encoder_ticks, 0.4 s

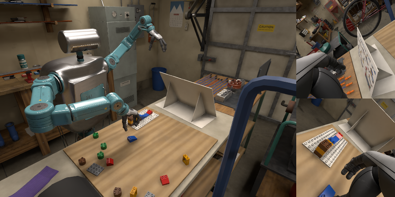R joints 97 42 -92 107 97 -52 -14, 466 -76 102, 0 0 -100, 24 97 0, 50, tips 15 14 125, 24 79 125, 6 79 125. L joints 40 108 12 99 109 -94 12, 347 478 407, 0 0 -100, -100 0 0, 96, tips 15 12 123, 21 -106 124, 4 -106 125. Torso joints 294. Base. Camera 909 -708 657, -42 79 -45, 88 47 1
3154,2525,1000,3265,3155,1461,1887,50,15,14,125,24,79,125,6,79,125,2508,3276,2187,3174,3286,977,2188,96,15,12,123,21,-106,124,4,-106,125,294,0,0,2048

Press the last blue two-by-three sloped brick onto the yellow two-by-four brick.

3151,2539,977,3294,3062,1494,2027,50,15,14,125,24,79,126,6,79,125,2507,3276,2188,3173,3287,977,2188,96,15,12,123,21,-106,124,4,-106,125,294,0,0,2048
